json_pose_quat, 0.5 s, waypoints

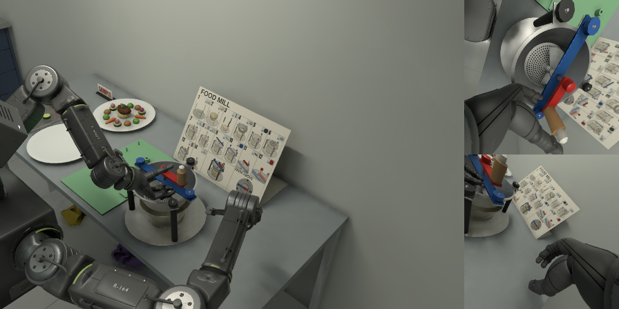R 514 -361 186, 0 1 -100, 90 43 0, 30, tips 12 18 105, 20 60 106, 6 60 106, -8 34 55, -18 33 50. L 490 -103 223, 94 -35 0, -1 -2 100, 81, tips 12 7 104, 20 -86 105, 5 -88 105, -8 -34 54, -17 -32 49. Base. Camera -152 -850 1063, 62 50 -60, 66 -75 5
{"right": {"position": [0.514, -0.361, 0.186], "rotation": [0.003, -0.534, -0.845, -0.003], "gripper": 0.030, "thumb": [0.012, 0.018, 0.105], "index": [0.020, 0.060, 0.106], "middle": [0.006, 0.060, 0.106], "ring": [-0.008, 0.034, 0.055], "little": [-0.018, 0.033, 0.050]}, "left": {"position": [0.490, -0.103, 0.223], "rotation": [0.576, 0.587, 0.395, 0.409], "gripper": 0.081, "thumb": [0.012, 0.007, 0.104], "index": [0.020, -0.086, 0.105], "middle": [0.005, -0.088, 0.105], "ring": [-0.008, -0.034, 0.054], "little": [-0.017, -0.032, 0.049]}, "base": [0.000, 0.000, 0.000]}

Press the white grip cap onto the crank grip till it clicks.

{"right": {"position": [0.514, -0.362, 0.186], "thumb": [0.012, 0.017, 0.105], "ring": [-0.008, 0.034, 0.054]}, "left": {"position": [0.425, -0.079, 0.289], "rotation": [0.576, 0.587, 0.396, 0.410], "thumb": [0.012, 0.007, 0.105], "index": [0.021, -0.086, 0.106], "ring": [-0.008, -0.034, 0.055], "little": [-0.018, -0.033, 0.050]}}
